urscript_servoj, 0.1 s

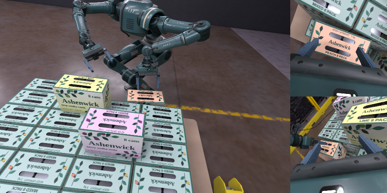R joints 94 -1 -112 75 1 15 -69, 461 255 633, 1 93 -37, 95 -12 -28, 110. L joints 45 104 -71 140 52 -74 107, 271 449 521, 18 37 -91, 85 -53 -4, 110. Torso joints 16. Camera 789 952 1072, -53 -53 -66, -76 65 9
servoj([1.6490, -0.0195, -1.9521, 1.3074, 0.0147, 0.2666, -1.1996]) # right
rq_move(0) # right
servoj([0.7853, 1.8221, -1.2435, 2.4443, 0.9133, -1.2875, 1.8603]) # left
rq_move(0) # left
set_torso([0.016])

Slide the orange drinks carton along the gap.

servoj([1.6954, -0.0145, -1.9719, 1.2536, 0.0694, 0.3183, -1.2012]) # right
servoj([0.7717, 1.5919, -1.1906, 2.4673, 0.8274, -1.6359, 2.0216]) # left
